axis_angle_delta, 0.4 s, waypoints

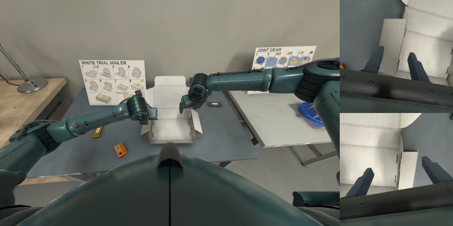R 526 -113 145, 27 0 -96, 32 -94 9, 100. L 462 112 140, 46 2 -89, 3 -100 -1, 50. Base. Head 0 50. Camera 107 0 604, 64 0 -77, 0 -100 0

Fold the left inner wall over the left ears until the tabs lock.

right position: 0.9 0.3 0.0; rotation: -0.24 0.29 0.93 16.7; gripper: 10.0
left position: -3.5 -0.2 -0.3; rotation: -0.01 -1.00 -0.04 4.3
base: 0.0 0.0 0.0
